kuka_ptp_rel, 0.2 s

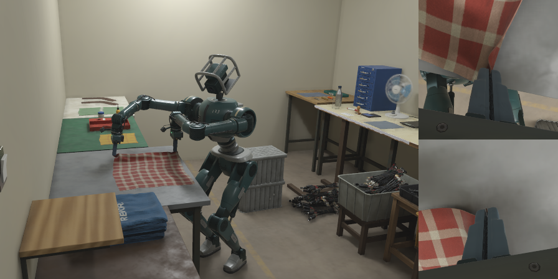R joints 103 47 -111 77 -85 74 -123, 576 -336 851, 16 -4 -99, -47 -88 -4, 2. L joints 86 -14 -88 99 84 -95 83, 259 -147 851, 6 1 -100, -49 -87 -4, 2. Torso joints 285. Base. Camera 1812 1632 1639, -69 -66 -29, -70 72 2

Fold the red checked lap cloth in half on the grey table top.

R: PTP_REL {A1 1.56, A2 -1.62, A3 0.78, A4 -0.76, A5 0.35, A6 2.49, A7 0.61}
R: GRIP(0.0)
L: PTP_REL {A1 1.57, A2 1.79, A3 2.58, A4 1.60, A5 1.97, A6 -1.92, A7 -0.25}
L: GRIP(0.0)
